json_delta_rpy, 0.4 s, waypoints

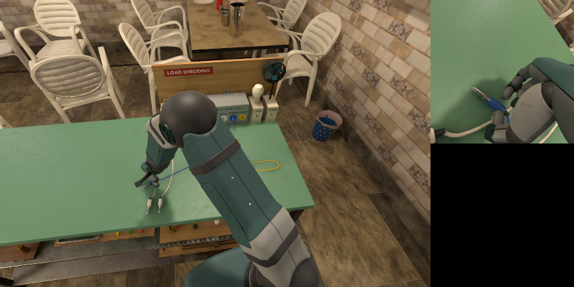R 527 280 8, -14 0 -99, 91 40 -12, 12, tips 17 28 106, 18 65 107, 6 43 73. Base. Head -15 49. Camera 16 153 769, 64 -17 -75, -26 -97 0

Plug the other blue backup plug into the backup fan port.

{"arm": {"position": {"x": -0.1, "y": 0.2, "z": -9.0}, "rotation": {"roll": 0.2, "pitch": 0.0, "yaw": -0.1}, "grip": 0.11, "thumb": {"thumb_x": 0.2, "thumb_y": 0.4, "thumb_z": 1.2}, "index": {"index_x": 0.0, "index_y": -0.1, "index_z": 1.3}, "middle": {"middle_x": 0.0, "middle_y": 0.0, "middle_z": 1.1}}}
